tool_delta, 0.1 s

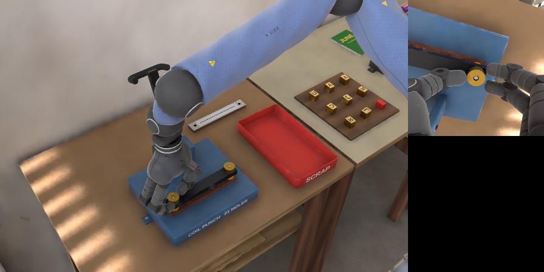R -80 895 682, 1 100 -1, -68 0 -74, 28, tips 0 -26 159, 15 24 160, -15 25 160. Camera 1779, -1 71 71, 100 1 0

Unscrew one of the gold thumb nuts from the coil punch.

R501500501499500550501t500500500i500500500m500500500
